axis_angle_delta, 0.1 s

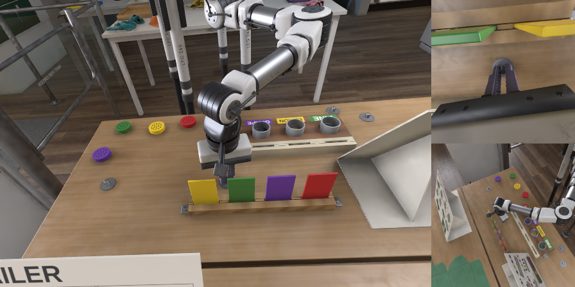R 748 -232 18, -1 0 -100, -24 -97 1, 11. Base. Camera 1087 -356 478, -70 22 -68, 38 92 -9

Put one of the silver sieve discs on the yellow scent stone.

position: 0.0 0.1 0.5; gripper: 0.0
base: 0.0 0.0 0.0
